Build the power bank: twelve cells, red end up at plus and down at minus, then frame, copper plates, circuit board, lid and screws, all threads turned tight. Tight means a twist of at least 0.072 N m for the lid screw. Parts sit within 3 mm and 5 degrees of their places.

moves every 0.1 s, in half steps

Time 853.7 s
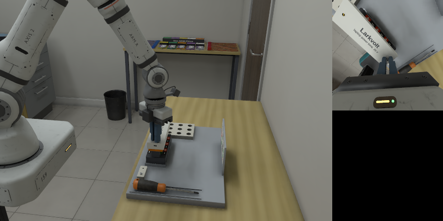C526 R492633465500600500565500424007e440500448

R500498500498530499500
R500500500500490500500
hold
hold
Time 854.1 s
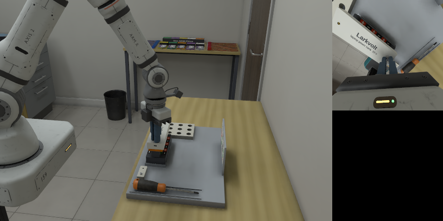C526 R492633465500600500560500420007e440500448

hold
hold
R500500500500500500507
hold
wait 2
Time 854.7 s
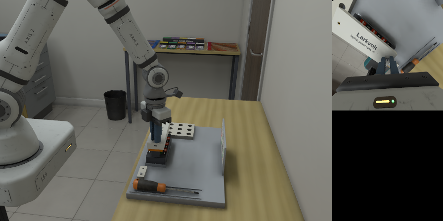C526 R492633465500600500560500420014e440500448

R500500500500488500500
R500500500500448500500
R500498500500412500500
R498498499500396500500
